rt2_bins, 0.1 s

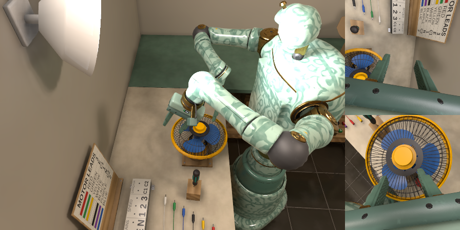R 351 -19 1059, 24 34 -91, 77 -64 -4, 60. L 514 176 1244, 42 -4 -91, 86 -30 41, 50. Base. Camera 552 761 1964, -4 -66 -75, -100 8 -2

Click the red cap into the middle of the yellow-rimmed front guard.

0 122 113 124 132 126 134 109 128 128 128 128 128 128 139 128 128 128
